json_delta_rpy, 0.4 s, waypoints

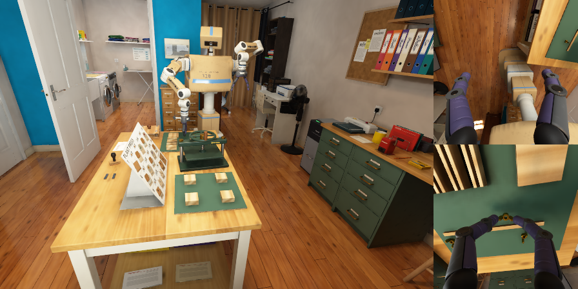R 426 -331 859, 0 0 -100, -93 37 0, 25, tips 0 -21 146, 0 21 146. L 389 129 1183, 0 0 -100, 0 -100 0, 126, tips 0 75 146, 0 -74 147. Base. Camera 1916 -644 1464, -85 33 -41, 34 94 5

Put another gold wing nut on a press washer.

{"right": {"position": {"x": -62.5, "y": -142.7, "z": 58.8}, "rotation": {"roll": 0.1, "pitch": 0.0, "yaw": -18.8}, "grip": 0.08, "thumb": {"thumb_x": 0.0, "thumb_y": 13.0, "thumb_z": -4.6}, "index": {"index_x": 0.0, "index_y": -19.0, "index_z": -7.3}}, "left": {"position": {"x": -0.3, "y": -0.9, "z": 0.2}, "rotation": {"roll": 0.1, "pitch": 0.0, "yaw": 0.0}}, "base": {"forward": 0.0, "left": -0.2, "turn_left": 0.0}}
